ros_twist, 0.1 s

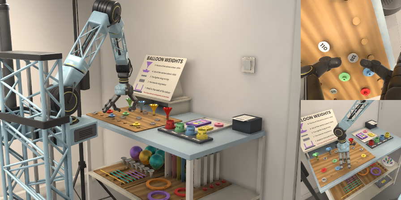R 668 129 61, 0 0 -100, -72 69 0, 45, tips 0 -35 158, 30 125 157, 0 33 160, -30 125 157. Camera -1036 -1296 584, 79 57 -20, 58 -81 -1

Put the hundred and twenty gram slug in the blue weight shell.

twist: {linear: {x: 0.001, y: 0.059, z: -0.014}, angular: {x: 0.00, y: 0.00, z: 0.00}}
gripper: {position: 0.045}
thumb: {thumb_x: 0.000, thumb_y: 0.000, thumb_z: 0.000}
index: {index_x: 0.000, index_y: 0.000, index_z: 0.000}
middle: {middle_x: 0.000, middle_y: 0.000, middle_z: 0.000}
ring: {ring_x: 0.000, ring_y: 0.000, ring_z: 0.000}
